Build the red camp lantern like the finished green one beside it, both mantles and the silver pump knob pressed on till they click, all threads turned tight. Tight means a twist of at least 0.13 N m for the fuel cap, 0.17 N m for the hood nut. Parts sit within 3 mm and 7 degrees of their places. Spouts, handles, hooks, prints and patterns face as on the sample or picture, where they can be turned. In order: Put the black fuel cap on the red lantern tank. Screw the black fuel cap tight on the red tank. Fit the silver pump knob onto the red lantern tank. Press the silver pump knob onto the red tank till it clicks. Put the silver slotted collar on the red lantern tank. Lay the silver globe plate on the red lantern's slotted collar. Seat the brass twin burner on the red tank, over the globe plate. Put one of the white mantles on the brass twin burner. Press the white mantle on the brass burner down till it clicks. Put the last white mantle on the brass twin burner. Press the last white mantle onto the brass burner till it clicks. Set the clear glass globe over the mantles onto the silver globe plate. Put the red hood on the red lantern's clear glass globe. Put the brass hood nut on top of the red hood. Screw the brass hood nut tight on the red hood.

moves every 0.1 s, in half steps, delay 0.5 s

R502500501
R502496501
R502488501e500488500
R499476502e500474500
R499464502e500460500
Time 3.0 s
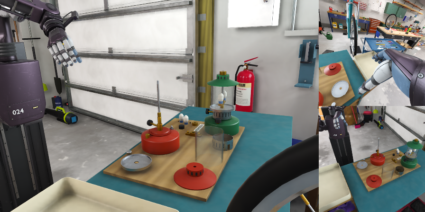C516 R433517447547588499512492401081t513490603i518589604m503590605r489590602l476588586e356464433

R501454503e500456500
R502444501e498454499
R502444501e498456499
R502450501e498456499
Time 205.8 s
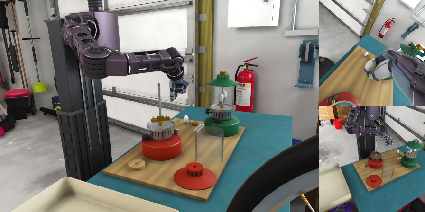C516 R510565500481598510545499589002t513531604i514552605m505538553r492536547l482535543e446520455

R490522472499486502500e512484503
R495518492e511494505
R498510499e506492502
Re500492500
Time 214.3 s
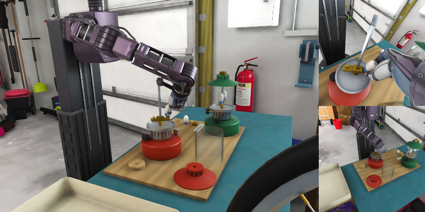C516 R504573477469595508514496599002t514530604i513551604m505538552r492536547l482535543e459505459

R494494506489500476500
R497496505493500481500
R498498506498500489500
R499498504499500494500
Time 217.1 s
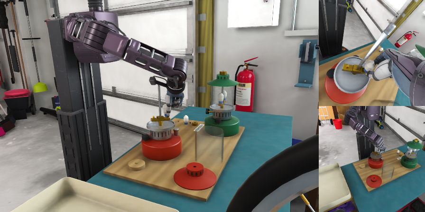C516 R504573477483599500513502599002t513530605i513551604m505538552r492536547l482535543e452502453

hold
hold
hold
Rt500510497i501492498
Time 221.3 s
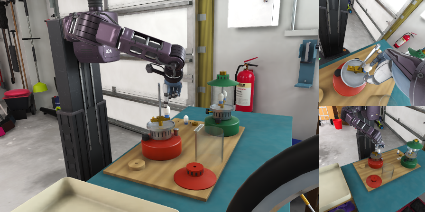C516 R502562472483599500513502599019t513517605i513561605m505536562r492534556l483533550e448495451

R497522501
R496528499
R497532498i500503501
R495534497
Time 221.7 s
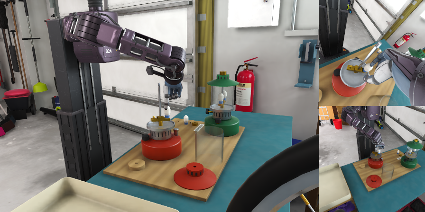C516 R502563473484599501513501599019t513517605i513561605m505536562r492534556l483533550e448495451

R496536495i499505502
hold
R494534494i499507503
R494522494
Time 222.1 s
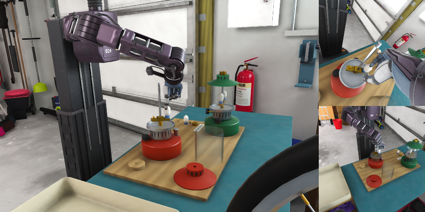C516 R502563473485599502514500599017t513517605i513558604m505536562r492534556l483533550e449496451

R494508494i499509503
R496496495
R497484501i499507501
R498484503
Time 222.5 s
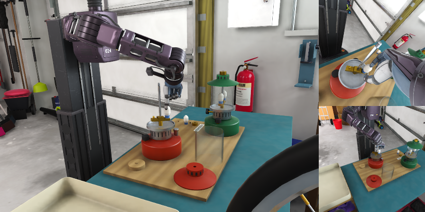C516 R502563474485599503513499599017t513517605i513557604m505536562r492534556l483533550e449496451

Ri500498499
Ri501495499
Ri501495499
hold
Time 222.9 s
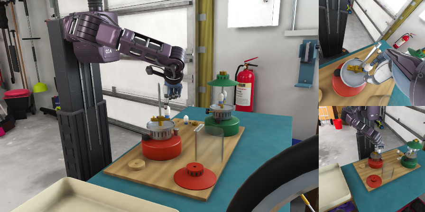C516 R502562472484599501513501599021t513517605i512566607m505536562r492534556l483533550e447495451

R501490503500502500500t500499500i500500499
R498476503499508502500
R498462503501516503500
R499450502501526506500i500501500
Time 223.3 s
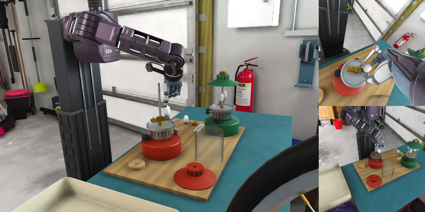C516 R502561472483599500513502599019t513517605i513562606m505536562r492534556l483533550e447494450

R499442502503534507500e478462490
R499442502503536507500
R498444503503536507500
R499446504503538507500
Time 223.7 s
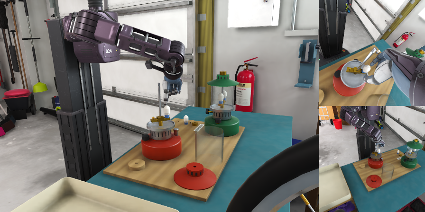C516 R502557472483598501519502598020t513516605i513562605m505536562r492534556l483533550e446492450

R501448506505538508500
R502450508506538506500
R502454508504536505500
R503456509504536505500e473472497
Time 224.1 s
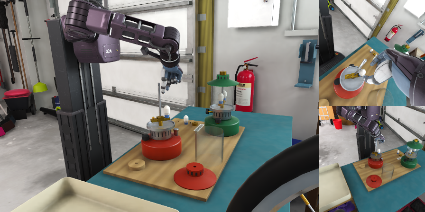C516 R501544472479597509545502589020t513516605i513562605m505536562r492534556l483533550e440485448

R503460509506538506500
R504462512507538504500
R504466512507536504500
R505468515507536504500
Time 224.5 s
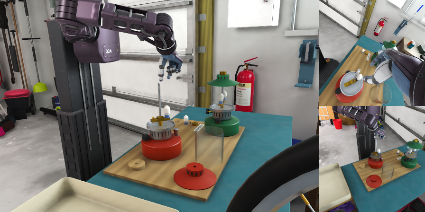C516 R502534474478596517567502575020t513516605i513562605m505536562r492534556l483533550e434480446

R506472516507538504500e476494496
R510474518506538502500
R510478518506538502500
R508480520506536502500
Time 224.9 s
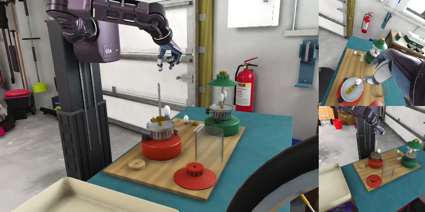C516 R503527475480594526582501558020t513516605i513562605m505536562r492534556l483533550e429476446

R509484523506536502500
R511488524506538502500
R511490524506534502500
R508494520504526501500
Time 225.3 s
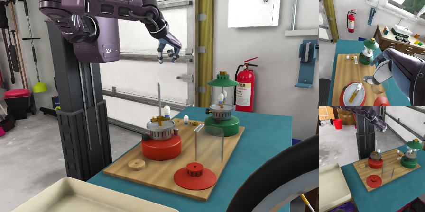C516 R505522478486593535594501534020t513516605i513562605m505536562r492534556l483533550e424473445

R506498513503518499500e499498502
R503498507e498506499
Re498504499
hold
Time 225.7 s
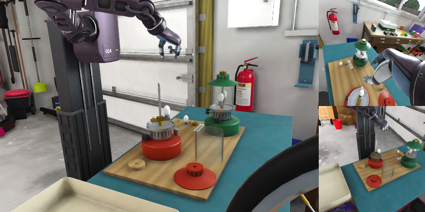C516 R507519483495591541600501509020t513516605i513562605m505536562r492534556l483533550e423469446

R499500504
hold
B495505500
B485515500
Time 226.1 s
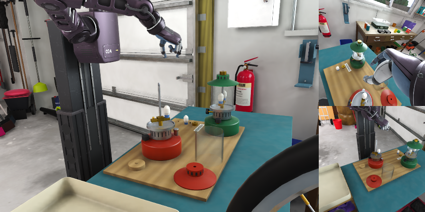C516 R508519484499590543600501501020t513516605i513562605m505536562r492534556l483533550e422468447

R497498508500500500500 B475526499
B467534499
R496494517 B461539499
B457543500
B458543500
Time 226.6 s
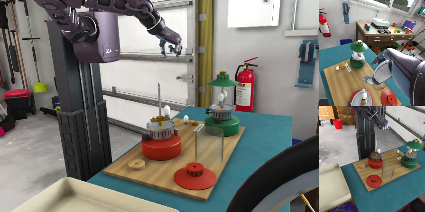C516 R508520486498590543600501502020t513516605i513562605m505536562r492534556l483533550e421468450

B462539499
B467533499
B474526499
B484517500
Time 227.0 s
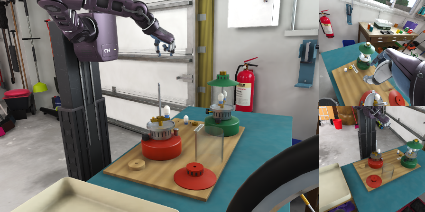C516 R500519510499590543600501501020t513516605i513562605m505536562r492534556l483533550e415468472

B494507500
hold
hold
hold
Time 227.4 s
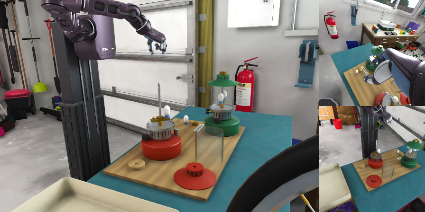C516 R494519530499590543600501501020t513516605i513562605m505536562r492534556l483533550e408468492

hold
hold
hold
hold
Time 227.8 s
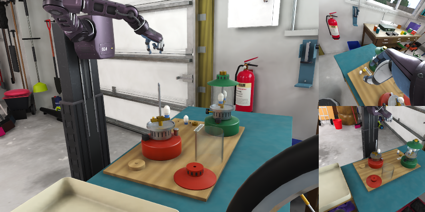C516 R494519531499590543600501501020t513516605i513562605m505536562r492534556l483533550e408468494

hold
R501506503500508500500
R503514507498516499500e499496502
R508530510498526499500e506498502
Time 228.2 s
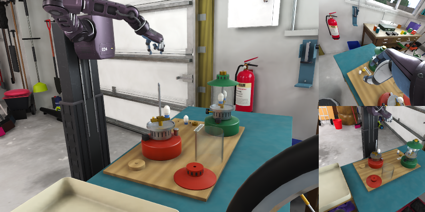C516 R494519532499590543600501501020t513516605i513562605m505536562r492534556l483533550e408468494

R516546508503532499500e516504501
R528568504508530498500e528532494
R539584502512524496500e535570487
R544594502515524495500e535588487
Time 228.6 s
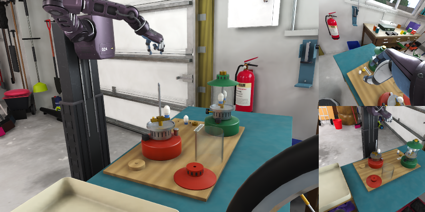C516 R494521531501590543600501496020t513516605i513562605m505536562r492534556l483533550e408468494

R542598506515526495500e538594494
R538598515513530494500
R533596522512532493500
R531596525512534493500
